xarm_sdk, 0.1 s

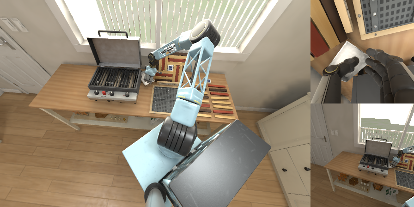R 706 -294 73, 13 17 -98, -54 84 8, 17, tips 0 -21 176, 30 19 178, 0 19 178, -30 19 178. Base. Camera -4 162 954, 42 -32 -85, -60 -80 0
arm.set_servo_cartesian([706.0, -294.4, 73.2, 175.4, 11.4, -148.0])
arm.set_gripper_position(96)
arm.move_thumb(0.0, -21.2, 175.6)
arm.move_index(30.3, 19.4, 177.7)
arm.move_middle(0.0, 19.2, 178.0)
arm.move_ring(-30.3, 19.3, 177.9)
base.move(0.0, 0.0, 0.0)

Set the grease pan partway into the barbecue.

arm.set_servo_cartesian([703.0, -296.4, 70.9, 177.2, 10.3, -132.2])
arm.set_gripper_position(109)
arm.move_thumb(0.0, -22.4, 175.6)
arm.move_index(30.3, 20.4, 177.7)
arm.move_middle(0.0, 20.1, 178.0)
arm.move_ring(-30.3, 20.2, 177.9)
